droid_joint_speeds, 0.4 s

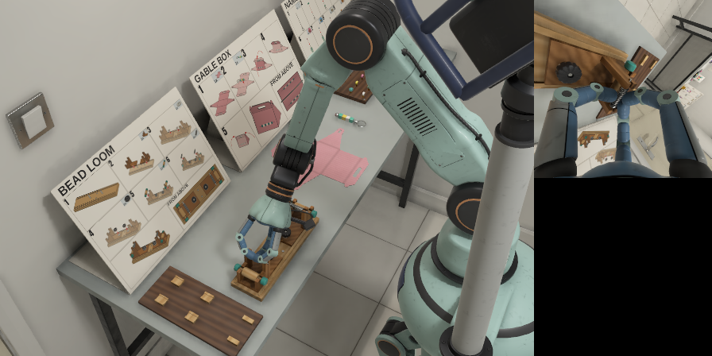R joints -3 34 125 77 42 -159, 369 189 80, -1 66 -75, -1 75 66, 6, tips 0 -18 133, 5 4 133, -7 5 133. Torso joints 291. Base. Camera -47 796 1070, 38 -60 -71, -85 -53 0

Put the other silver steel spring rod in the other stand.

[0.00, 0.00, 0.00, 0.00, 0.00, 0.00, 0.81, 0.000, -0.021, 0.004, 0.038, 0.023, 0.007, -0.039, 0.021, 0.006, 0.000, 0.000, 0.000, 0.000]
